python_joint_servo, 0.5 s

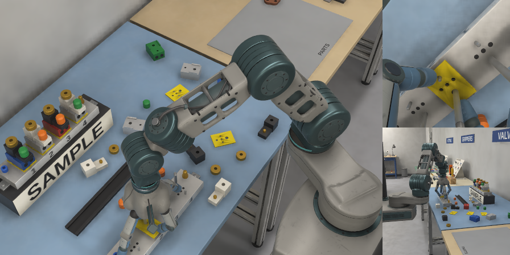R joints 27 -86 31 94 0 55 58, 425 284 49, 0 0 -100, 100 1 0, 41, tips 0 -29 156, 106 0 151, 0 31 156, -108 0 150. Torso joints 577. Base. Camera -20 742 1149, 37 -52 -77, -82 -57 0
arm.servo_j([0.475, -1.504, 0.535, 1.647, 0.002, 0.960, 1.020])
arm.gripper.move(0.041)
arm.move_thumb(0.000, -0.029, 0.156)
arm.move_index(0.106, 0.000, 0.151)
arm.move_middle(0.000, 0.031, 0.156)
arm.move_ring(-0.108, 0.000, 0.150)
torso.move(0.577)
base.move(0.000, 0.000, 0.000)

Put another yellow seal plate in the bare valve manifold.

arm.servo_j([0.470, -1.501, 0.512, 1.642, 0.000, 0.988, 1.023])
arm.gripper.move(0.060)
arm.move_thumb(0.000, -0.039, 0.158)
arm.move_index(0.124, 0.000, 0.138)
arm.move_middle(0.000, 0.040, 0.157)
arm.move_ring(-0.124, 0.000, 0.138)
